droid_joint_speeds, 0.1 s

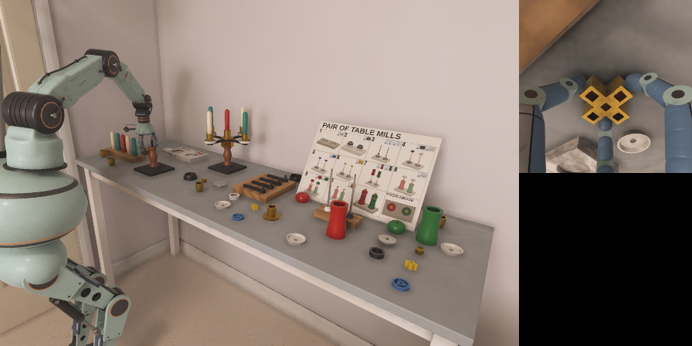R joints -30 55 66 -5 52 9, 530 323 20, 1 0 -100, 91 41 1, 50, tips 0 -33 147, 29 17 147, -28 16 147. Torso joints 266. Base. Camera -347 -1141 475, 74 59 -33, 63 -78 3

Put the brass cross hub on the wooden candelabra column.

[0.00, -0.01, 0.01, 0.00, 0.01, 0.00, 0.79, 0.000, 0.068, -0.031, -0.088, -0.051, -0.051, 0.087, -0.052, -0.051, 0.000, 0.000, 0.000, 0.00]
